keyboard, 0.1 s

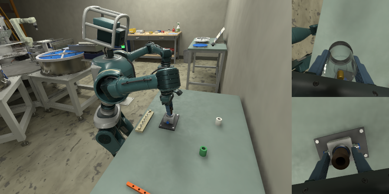R 123 556 802, 17 98 -7, -38 0 -93, 50. L 122 468 1057, 0 100 0, 96 0 -27, 54. Base. Camera 645, -3 49 87, 100 5 0

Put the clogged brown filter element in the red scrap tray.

R> x39 L> x10
